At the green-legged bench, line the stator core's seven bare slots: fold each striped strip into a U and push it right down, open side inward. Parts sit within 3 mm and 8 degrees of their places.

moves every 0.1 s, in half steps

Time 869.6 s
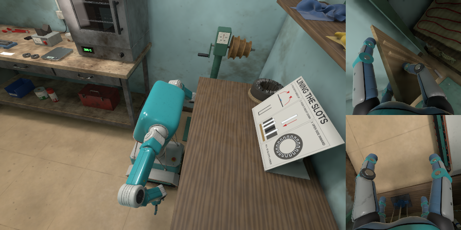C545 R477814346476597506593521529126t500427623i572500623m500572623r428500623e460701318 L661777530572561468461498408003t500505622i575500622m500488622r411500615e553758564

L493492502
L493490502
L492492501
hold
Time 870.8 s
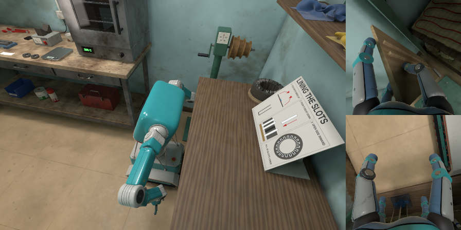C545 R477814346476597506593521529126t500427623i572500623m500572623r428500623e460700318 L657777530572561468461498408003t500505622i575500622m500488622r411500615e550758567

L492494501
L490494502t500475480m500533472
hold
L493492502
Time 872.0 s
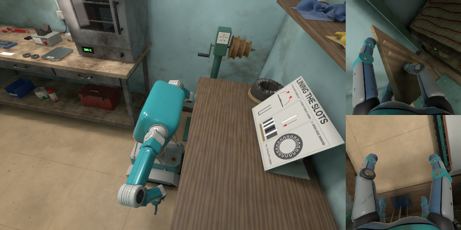C545 R477814346476597506593521529126t500427623i572500623m500572623r428500623e460700318 L654777531572561468461498408003t500505622i575500622m500488622r411500615e547760568

hold
hold
L493492502
L488494505
L485494506
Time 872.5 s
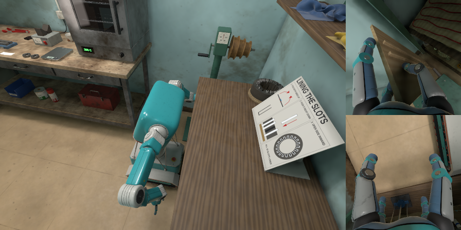C545 R477814346476597506593521529126t500427623i572500623m500572623r428500623e460700318 L653777531573561468461498408003t500505622i575500622m500488622r411500615e546760569

L486494504
L486494504
L486494504
L486492504
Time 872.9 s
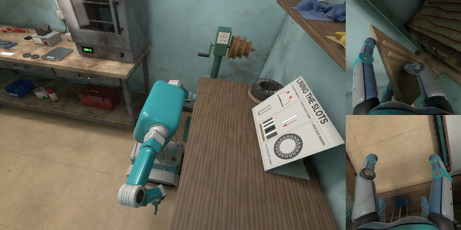C545 R477814346476597506593521529126t500427623i572500623m500572623r428500623e460700318 L650777532573561468461499408003t500505622i575500622m500488622r412500615e544761570

L487488503
L492486501
L496484502
L496484502
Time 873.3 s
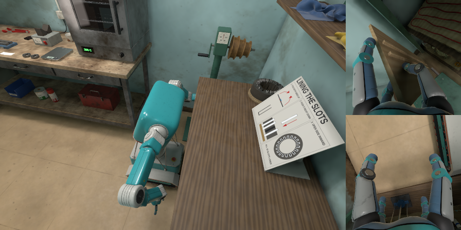C545 R477814346476597506593521529126t500427623i572500623m500572623r428500623e460700318 L649776533573561468461499408003t500505622i575500622m500488622r413500616e543761571

L494482501
L494480501
L496480502
L496480502
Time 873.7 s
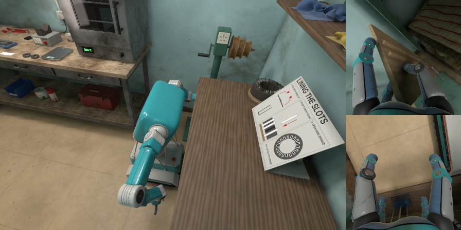C545 R477814346476597506593521529126t500427623i572500623m500572623r428500623e460700318 L648774533573561468461499408003t500505622i575500622m500488622r413500616e543760572

L494480501
L494480501
L494480501
L496480502
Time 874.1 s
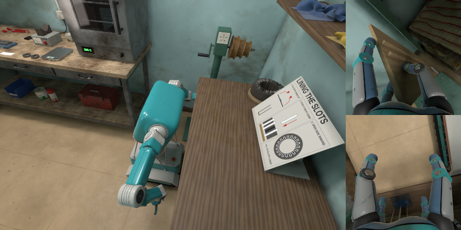C545 R477814346476597506593521529126t500427623i572500623m500572623r428500623e460700318 L647771533573561468461498408003t500505622i575500622m500488622r413500616e543759572

L495480503
L493480502
L493482502
L493482502
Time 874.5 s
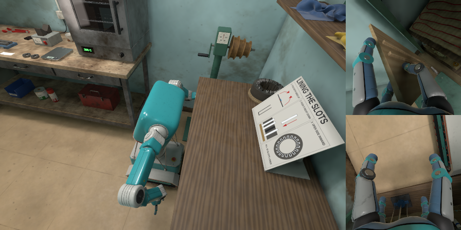C545 R477814346476597506593521529126t500427623i572500623m500572623r428500623e460700318 L647768533573561468461499408003t500505622i575500622m500488622r413500616e543759573

L492482504
L492480504
L492482504
L492484504
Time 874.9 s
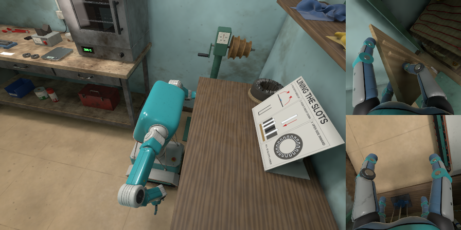C545 R477814346476597506593521529126t500427623i572500623m500572623r428500623e460700318 L645766534573561468461498408003t500505622i575500622m500488622r413500616e543758574

L490484502
L492484501
L493486502
hold
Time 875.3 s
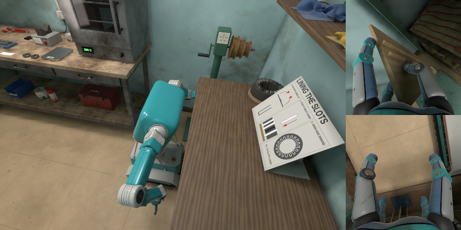C545 R477814346476597506593521529126t500427623i572500623m500572623r428500623e460700318 L644764534573561468461498408003t500505622i575500622m500488622r413500616e542758575

L496490502
hold
hold
hold
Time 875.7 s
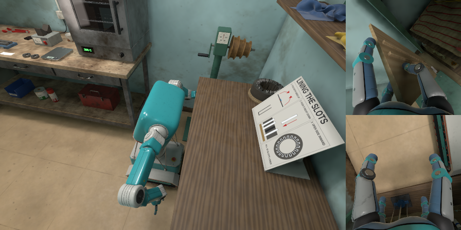C545 R477814346476597506593521529126t500427623i572500623m500572623r428500623e460700318 L644763534573561468461498408003t500505622i575500622m500488622r413500616e542758575

L496490502
L493486505
L492484506
L491484508
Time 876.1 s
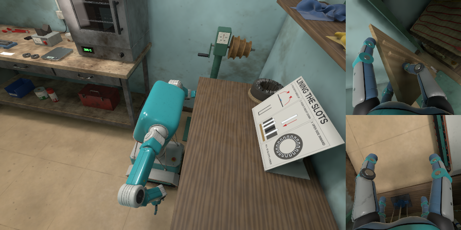C545 R477814346476597506593521529126t500427623i572500623m500572623r428500623e460700318 L643762535573561468461499408003t500505622i575500622m500488622r413500616e542757576

L490484509
L490482509
L490482509
L490484509
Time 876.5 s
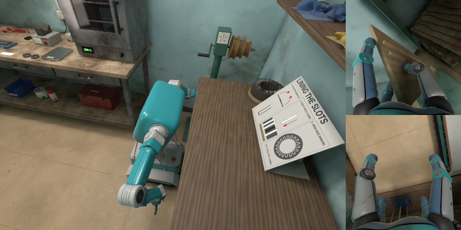C545 R477814346476597506593521529126t500427623i572500623m500572623r428500623e460700318 L641760537573561468461499408003t500505622i575500622m500488622r413500616e540757578

L488486508
L488486508
L488486508
L489486507
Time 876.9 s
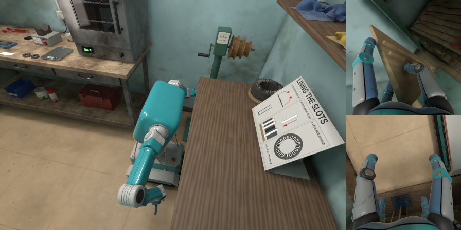C545 R477814346476597506593521529126t500427623i572500623m500572623r428500623e460700318 L639758539573561468461499408003t500505622i575500622m500488622r413500616e539756580

L491488505
L490490502
L489492501
L489492501
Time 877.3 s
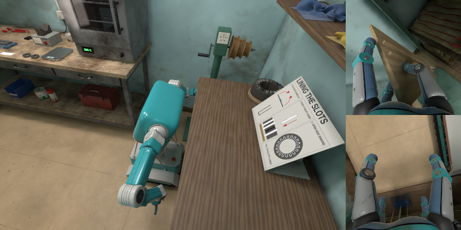C545 R477814346476597506593521529126t500427623i572500623m500572623r428500623e460700318 L637758539573561468461499408003t500505622i575500622m500488622r412500616e538756581

hold
hold
hold
hold
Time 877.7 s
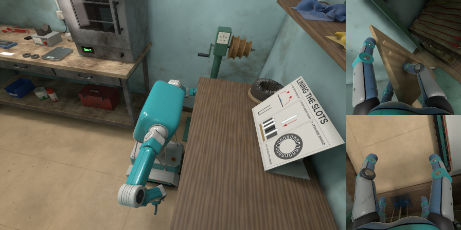C545 R477814346476597506593521529126t500427623i572500623m500572623r428500623e460700318 L637758540573561468461499408003t500505622i575500622m500488622r412500616e537756581

L494492501
L491492498
L487492497
L487490497
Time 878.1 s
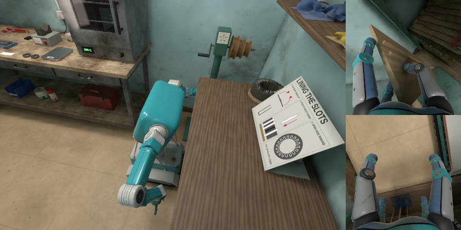C545 R477814346476597506593521529126t500427623i572500623m500572623r428500623e460700318 L636757539573561468461499408003t500505622i575500622m500488622r412500616e536756581

L488490498498500499500
L487490500
L486492501t500475479m500533473
L486492501
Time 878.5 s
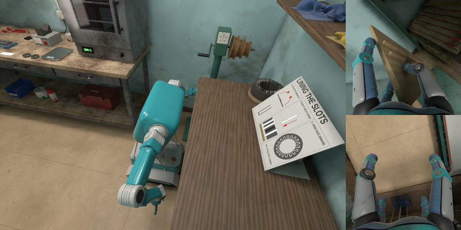C545 R477814346476597506593521529126t500427623i572500623m500572623r428500623e460700318 L633757539573561468461498408003t500505622i575500622m500488622r412500616e535756582

L487494503
L487494503
L485492503
L483492502
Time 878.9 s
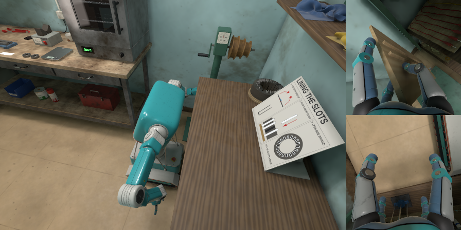C545 R477814346476597506593521529126t500427623i572500623m500572623r428500623e460700318 L631757540572561468461498408003t500505622i575500622m500488622r412500616e533757583

L485494503
L483496504
L479494503
L476492504
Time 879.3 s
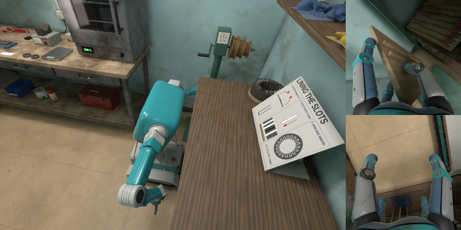C545 R477814346476597506593521529126t500427623i572500623m500572623r428500623e460700318 L627757540572561468461498408003t500505622i575500622m500488622r412500615e529757584

L472494505
L469496506
L466494506
L466492506
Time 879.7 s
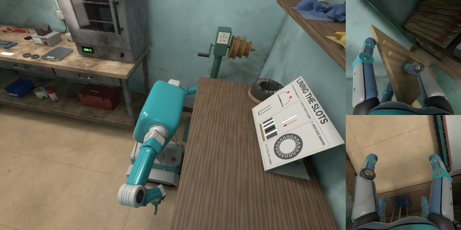C545 R477814346476597506593521529126t500427623i572500623m500572623r428500623e460700318 L621757541572561468461498408003t500505622i575500622m500488622r412500615e524757585

L468492507
L468494507e467496512
L474494507
L481492505
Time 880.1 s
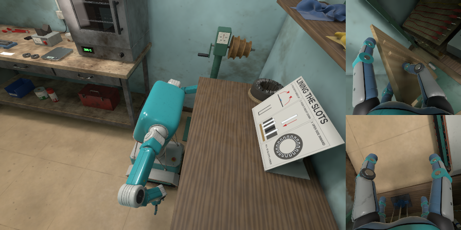C545 R477814346476597506593521529126t500427623i572500623m500572623r428500623e460700318 L615757543572561468461498408003t500505622i575500622m500488622r412500615e518757587

L490494500
L496494499
hold
hold
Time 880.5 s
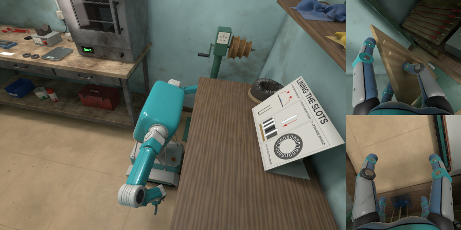C545 R477814346476597506593521529126t500427623i572500623m500572623r428500623e460700318 L614757543572561468461498408003t500505622i575500622m500488622r412500615e516757587

L501494498
L508494496
L514494496
L518494494
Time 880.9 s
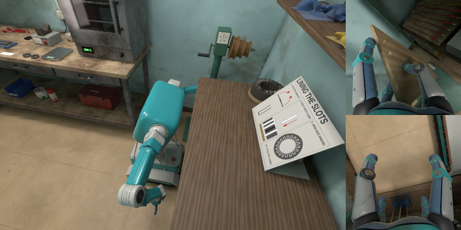C545 R477814346476597506593521529126t500427623i572500623m500572623r428500623e460700318 L615757542572561468461498408003t500505622i575500622m500488622r412500615e518757587

L523496491497500497500
L529496487
L533496486
L538496485498498496500
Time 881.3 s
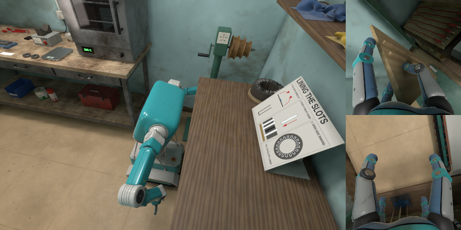C545 R477814346476597506593521529126t500427623i572500623m500572623r428500623e460700318 L622757540572561467461497408003t500505622i575500622m500488622r412500615e525757585

L538498485497498497500
L538498485
L538496485498498499500
L540498484
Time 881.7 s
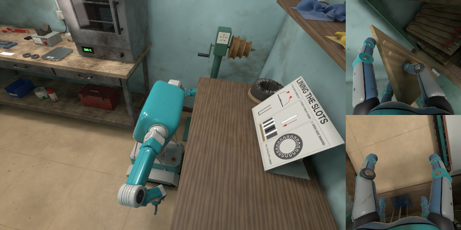C545 R477814346476597506593521529126t500427623i572500623m500572623r428500623e460700318 L631759536572561468462496408003t500505622i575500622m500488622r412500615e533758581

L541498485
L540500486497498497500
L538500485
L538502485
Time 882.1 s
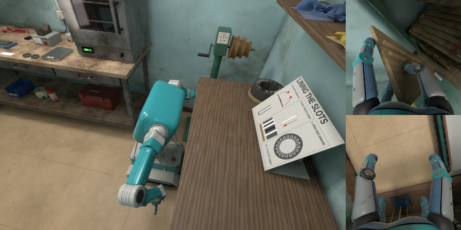C545 R477814346476597506593521529126t500427623i572500623m500572623r428500623e460700318 L640760533572561468463495407003t500505622i575500622m500488622r412500615e541758576

L538502485
L538504485497498497500
L536508485
L530514483
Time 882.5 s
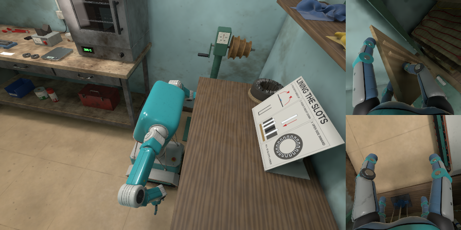C545 R477814346476597506593521529126t500427623i572500623m500572623r428500623e460700318 L649763530573561468464494407003t500505622i575500622m500488622r412500615e547758571

L520516485
L510518488
L505518491
L501516496
